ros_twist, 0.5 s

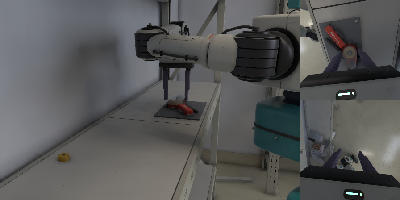R 344 -409 97, 0 0 -100, -75 -66 0, 71. L 532 54 48, 0 0 -100, 77 64 0, 69. Base. Camera -338 763 303, 81 -54 -23, -56 -83 0

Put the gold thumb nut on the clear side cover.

right_twist: {linear: {x: 0.000, y: 0.000, z: 0.000}, angular: {x: 0.00, y: 0.00, z: 0.00}}
right_gripper: {position: 0.071}
left_twist: {linear: {x: -0.074, y: 0.182, z: 0.049}, angular: {x: 0.01, y: 0.00, z: -0.48}}
left_gripper: {position: 0.069}
cmd_vel: {linear: {x: 0.000, y: 0.000}, angular: {z: 0.000}}
